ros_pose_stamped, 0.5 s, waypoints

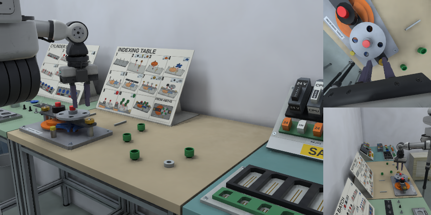R 582 239 119, 0 0 -100, 93 -37 0, 29. Base. Camera -24 -594 368, 75 61 -26, 63 -78 -2
pose: {position: {x: 0.5819, y: 0.2393, z: 0.1194}, orientation: {x: -0.827, y: -0.563, z: -0.003, w: 0.001}}
gripper: {position: 0.0289}
base: {forward: 0.0000, left: 0.0000, turn_left: 0.000}

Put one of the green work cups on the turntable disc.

pose: {position: {x: 0.6222, y: 0.1255, z: 0.0804}, orientation: {x: -0.827, y: -0.563, z: -0.002, w: 0.000}}
gripper: {position: 0.0429}
base: {forward: -0.0001, left: 0.0000, turn_left: 0.000}
